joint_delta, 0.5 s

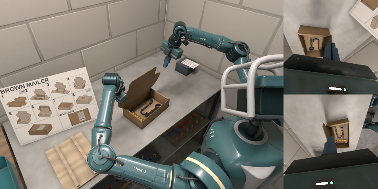R joints 123 30 -101 69 -64 91 -54, 555 -158 260, 18 18 -97, -98 -6 -19, 0. L joints 97 39 -74 84 -87 87 -39, 568 158 177, 29 -28 -91, 96 11 26, 2. Torso joints 311. Base. Camera -18 516 825, 56 -49 -67, -66 -75 0

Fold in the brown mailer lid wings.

R496379497434543526546501 L486554499625439442547498 B500500500
